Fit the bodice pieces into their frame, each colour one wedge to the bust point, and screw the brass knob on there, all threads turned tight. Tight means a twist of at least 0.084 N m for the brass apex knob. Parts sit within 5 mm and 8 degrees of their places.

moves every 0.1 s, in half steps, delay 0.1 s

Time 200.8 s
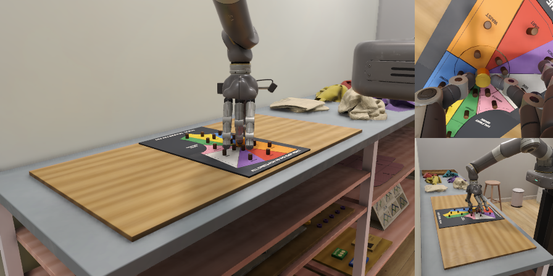C514 R523564499499600495475495403022t500475676i530595676m500520678r470595676e511449416

R500500500500536500500
R500500500500528500500
R500500500500514500500
R500500500500504500500
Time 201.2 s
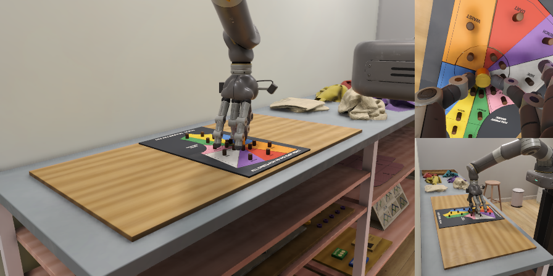C514 R523564499498600495456495410022t500475676i530595677m500520678r470595676e510451415

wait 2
Rt500506498m500491497
R501498498t500499500m500499500
R501496498t500498500m500501500
R500496500500498500500t500498500m500503500
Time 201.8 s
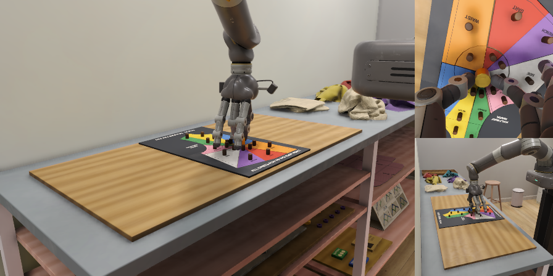C514 R523564499497600495455495411025t500473676i530595677m500521678r470595676e510451415

R500494500500488500500t500498500m500503500
R500494500500472500500i500502499m500503500r500502499
R502496501500444500500
R500498500500420500500t500500499i500511494m500502500r500511495
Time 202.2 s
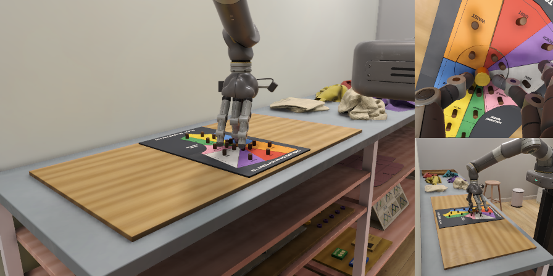C514 R523563499498600495471495404030t500471676i530596676m500524678r470596675e510449415

R502500501501406498500t500501500i500517490m500502500r500515492
R500500500500400500500i500522486r500521488
R500500500500398500500i500517488r500518488
R499500502500398500500i500512491r500513490e515468513
